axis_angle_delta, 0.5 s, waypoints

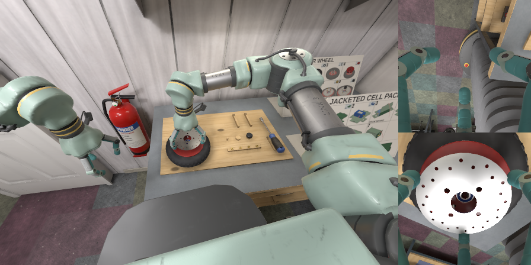R 466 -47 97, 1 -1 -100, -100 -1 -1, 115, tips 0 -66 147, 57 31 147, -57 32 147. L 393 241 148, 1 0 -100, 54 -84 0, 70, tips 0 43 147, 37 -21 147, -37 -21 147. Base. Head -13 49. Camera 102 -16 556, 63 -14 -76, -22 -98 0

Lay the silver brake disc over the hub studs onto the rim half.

right position: -0.1 -0.2 -1.7; rotation: -0.48 -0.84 -0.25 0.8; gripper: 9.5; thumb: 0.0 0.8 0.1; index: -1.0 -0.6 0.1; middle: 1.0 -0.6 0.1
left position: 0.0 0.0 0.0; gripper: 7.0; index: 0.0 0.0 0.0; middle: 0.0 0.0 0.0
base: 0.0 0.0 0.0
